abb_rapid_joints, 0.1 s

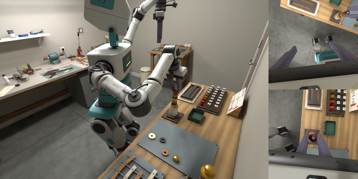R joints 83 40 -62 111 -90 93 10, 456 -93 198, 19 32 -93, 86 -51 0, 30. L joints 160 29 -117 87 148 -107 52, 337 160 439, 0 0 -100, 0 -100 0, 128. Torso joints 337. Base. Camera 389 -832 604, -22 85 -49, 97 22 -5
T_ROB_R: MoveAbsJ [83.3,40.0,-61.7,111.1,-90.3,92.7,10.0], vmax, fine, tool0;
T_ROB_R: g_MoveTo 29.7;
T_ROB_L: MoveAbsJ [159.9,29.0,-116.9,86.9,147.6,-107.1,52.0], vmax, fine, tool0;
T_ROB_L: g_MoveTo 128.0;
Set_torso [336.9];
Set_base [0.0,0.0,0.0];

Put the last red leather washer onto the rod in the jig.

T_ROB_R: MoveAbsJ [81.7,40.6,-62.4,112.0,-91.7,91.4,9.9], vmax, fine, tool0;
T_ROB_R: g_MoveTo 1.5;
Set_base [-0.1,0.0,0.0];
